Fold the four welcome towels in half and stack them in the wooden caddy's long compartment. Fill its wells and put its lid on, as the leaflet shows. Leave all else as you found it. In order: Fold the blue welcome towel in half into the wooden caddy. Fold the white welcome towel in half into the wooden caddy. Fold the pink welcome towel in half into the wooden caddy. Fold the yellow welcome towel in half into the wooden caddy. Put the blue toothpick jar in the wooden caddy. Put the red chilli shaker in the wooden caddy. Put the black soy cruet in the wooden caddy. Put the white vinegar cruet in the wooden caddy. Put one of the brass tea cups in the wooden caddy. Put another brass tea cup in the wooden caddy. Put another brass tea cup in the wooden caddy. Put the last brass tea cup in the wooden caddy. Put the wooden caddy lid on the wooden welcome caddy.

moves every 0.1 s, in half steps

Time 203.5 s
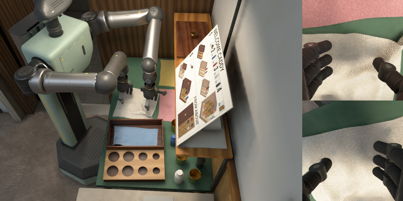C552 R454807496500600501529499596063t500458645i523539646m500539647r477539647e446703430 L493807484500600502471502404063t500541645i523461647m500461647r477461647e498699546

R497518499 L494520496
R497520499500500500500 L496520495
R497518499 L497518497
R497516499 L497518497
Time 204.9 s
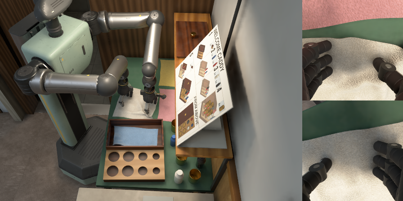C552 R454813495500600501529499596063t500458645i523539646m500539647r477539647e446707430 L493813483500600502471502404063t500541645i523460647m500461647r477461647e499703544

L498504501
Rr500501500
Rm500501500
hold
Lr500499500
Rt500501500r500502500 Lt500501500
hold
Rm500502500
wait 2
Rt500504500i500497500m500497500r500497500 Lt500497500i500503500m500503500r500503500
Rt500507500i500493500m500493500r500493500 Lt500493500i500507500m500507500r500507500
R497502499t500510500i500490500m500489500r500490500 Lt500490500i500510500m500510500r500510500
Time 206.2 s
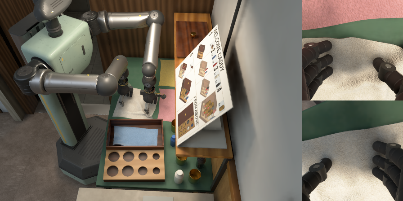C552 R454813496500600500529500596060t500459645i523537646m500537646r477537646e446707431 L493813483501600502471502404059t500540645i523462647m500463647r477463647e499703544

Rt500501500i500488500m500488500r500488500 Lt500488500i500512500m500512500r500512500
Rt500499500i500488500m500488500r500488500 Lt500501500i500512500m500512500r500512500
R498504501i500488500m500488500r500488500 Lt500502500i500512500m500512500r500513500
Ri500488500m500488500r500488500 Li500512500m500512500r500513500
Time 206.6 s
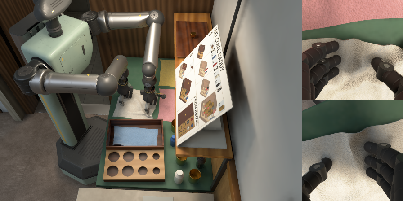C552 R454813496500600501529499596049t500458645i523524647m500525647r477527647e446707431 L493813483501600502471502404045t500539645i523472647m500476647r477472647e499703544

Rt500504500i500500499m500499500r500499500 L497502499i500512500m500505500r500512500
Rt500513499i500498499m500497499r500496499 Li500506500m500505500r500500499
Rt500520497i500496498m500495498r500493498 Li500506500
Rt500520496i500494498m500492497r500491497 Lt500495499i500502499m500503499r500507498
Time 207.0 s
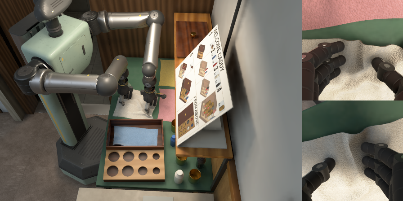C552 R454813495500600500529499596036t500467644i523520645m500521646r477524646e446707430 L493813483501600503471503404039t500539645i523479647m500482647r477474647e499703543

R497502499t500518496i500493499m500492498r500490498 Lt500490498i500506498m500505498r500510498
Rt500514497i500493499m500493499r500491498 Lt500484497i500509497m500507498r500513498
R498500501t500509498i500493499m500493499r500492499 Lt500484497i500511497m500508498r500510498
Rt500507499i500493499m500494499r500493499 Lt500486497i500511497m500508498r500509498
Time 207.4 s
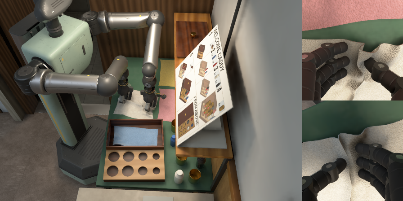C552 R454814496500600501529499596012t500482641i523512644m500512644r477514644e446708430 L493813483501600502471502404018t500525642i523485645m500489645r477486645e499703543

R497500499t500506499i500494499m500494499r500494499 Lt500490498i500510498m500507498r500507498
Rt500505499i500495500m500495500r500495500 Lt500492499i500508499m500507499r500507499
Rt500505499i500495500m500495500r500495500 Lt500494499i500506499m500506499r500506499
Ri500496500m500495500r500496500 Lt500494499i500505500m500505500r500506500
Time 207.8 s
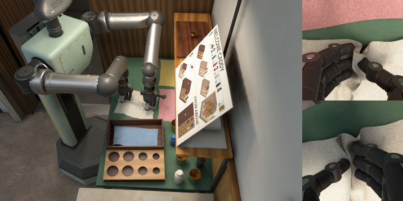C552 R454814496500600501529499596002t500487640i523506644m500508644r477508644e446708430 L493813483500600502471502404002t500516641i523495643m500496643r477494643e499704544

Rt500502500 Li500505500m500505500r500505500
Rt500499502i500499501m500498501r500499501 Lt500499501i500503501m500503501r500503501
Rt500497502i500501501r500501501 Lt500501501i500501501r500500501
Rt500497502m500499500 Lt500502501
Rt500497502i500501501m500500501r500501501 Lt500502501i500499501m500502500r500499501
Rt500497502 L497500499t500503502m500501501
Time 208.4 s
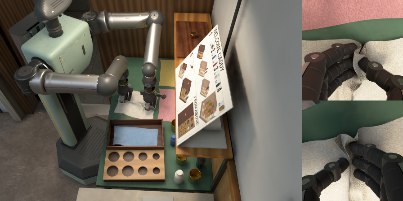C552 R454814496500600501529499596004t500485643i523506645m500507645r477507645e446708430 L493813483500600502471502404002t500518642i523497645m500498645r477497645e499703544

Rt500496501i500501501r500501501 Lt500503502i500499501m500500501r500499501
Rt500497501 Lt500503501i500499501r500499501
Lt500502501
Rt500497501
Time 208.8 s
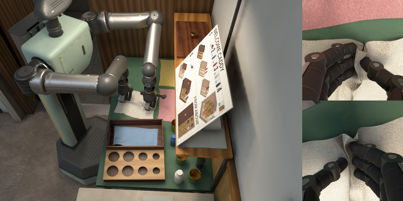C552 R454814496500600501529499596005t500483643i523506645m500506646r477508645e446708430 L493813483500600502471502404005t500521644i523497645m500498646r477496646e499703544

Ri500501501r500501501
hold
Rt500501500i500499500m500499500r500499500 Lt500497499i500501500m500502500r500502500
Rt500507498i500496499m500496499r500496499 Lt500491497i500504498m500505498r500505498
Rt500513495i500493497m500493497r500493497 Lt500485495i500507497m500508497r500508497
Rt500513495i500493497m500492497r500493497 Lt500486495i500507497
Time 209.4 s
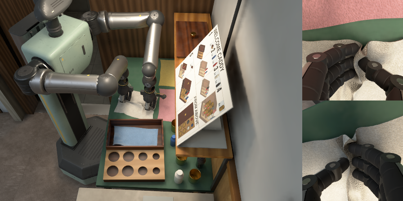C552 R454814496500600501529499596001t500487642i523502645m500506645r477504644e446708430 L493813483500600502471502404001t500517643i523501644m500498646r477500644e499703544

Ri500494498r500494498 Lm500509496r500505498
Rt500510496 Lt500488495i500504499m500510496r500504499
Rm500491497
Rt500511496i500497499r500496499 Lm500511496
Li500502500
Ri500497499 Lt500488495r500502499
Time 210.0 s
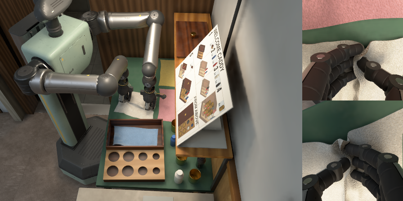C552 R454814496500600501529499596001t500488643i523500644m500506646r477502644e446708430 L493813483500600502471502404000t500516643i523505643m500498647r477504643e499703544

Rm500490497
Rt500511495i500496499r500495498 Lr500502499
L498500501
R497498497 L498498501
R497494497t500512495m500489497 L498494501
R497488499m500489496 L496488500t500488495r500502499
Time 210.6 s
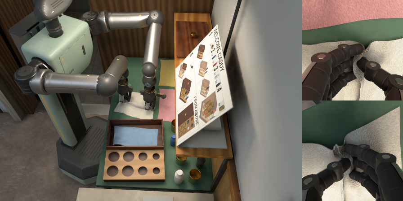C552 R454813495500600501529499596000t500488643i523497644m500506647r477500644e446707430 L493812483500600502471502404000t500515643i523506643m500497647r477504643e499703544

R498484501i500498499r500497499 L496484500m500512495
R497482499t500512495i500498499m500488495 L497482499t500488495i500502499
R497480499r500497499 L498482501
R497480499 L498482501
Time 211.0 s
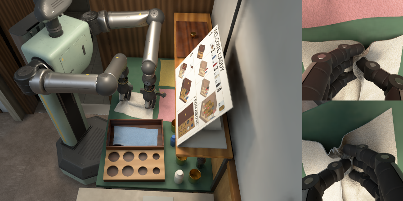C552 R454809495500600501529499596000t500489643i523496643m500506647r477499644e446705430 L493809483500600502471502404000t500515643i523506643m500497648r477505643e499701545

R498480501r500496499 L497482499r500502499
R498482501i500499500m500487495 L496484500
R497486499t500512494 L496486500
R497490499i500499500 L497490499
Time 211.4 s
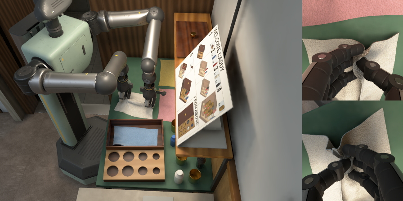C552 R454806495500600501529499596000t500489643i523495643m500506647r477498644e445703429 L493806483500600502471502404000t500515643i523506643m500497648r477505643e498699546

Rt500513494 L499494498
Ri500499499 L497496499
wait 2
R497498499
hold
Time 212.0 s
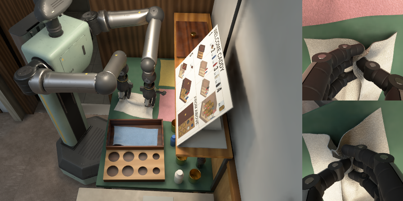C552 R454805495500600501529499596000t500489643i523494642m500507648r477498644e445703429 L493805483500600502471502404000t500515643i523506643m500497648r477505643e498699546

R497494499 L497496499
R498490501 L497490499499498498500
R497484499500498500500 L498482501
R497476497500496500500 L498476501500498500500
